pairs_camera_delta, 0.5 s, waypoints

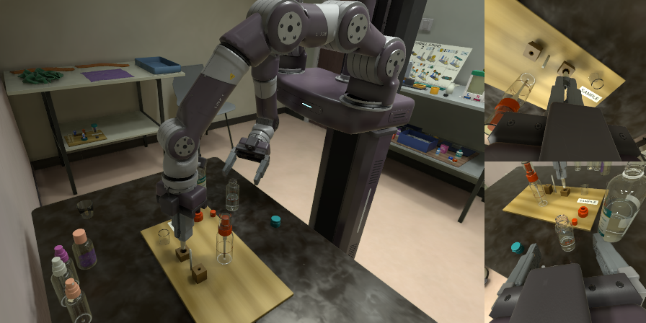R -3 40 874, -39 76 -51, -91 -24 34, 90. L -129 155 655, -5 88 48, -86 -28 43, 9. Base. Camera 537, 4 -88 -48

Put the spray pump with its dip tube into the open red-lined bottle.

R: position x=+0 y=+0 z=+0 rotation rx=+0.1 ry=+0.0 rz=+0.0 | L: position x=+17 y=-34 z=-48 rotation rx=+0.2 ry=-2.6 rz=-1.6 grip=-9 | base forward=+0 left=+0 turn_left=+0.0
